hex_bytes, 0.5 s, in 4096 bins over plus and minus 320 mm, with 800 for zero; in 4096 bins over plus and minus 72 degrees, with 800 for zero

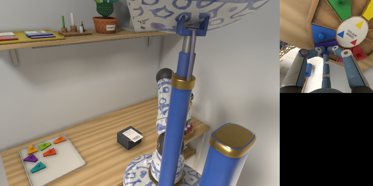R 331 803 1091, -1 100 -1, 77 1 63, 8, tips 0 -13 145, 10 6 146, -11 6 146. Base. Camera 856, 2 44 90, 100 -5 0

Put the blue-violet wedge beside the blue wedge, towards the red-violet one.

800801835800800800FFF800800800800800800800800800800800800
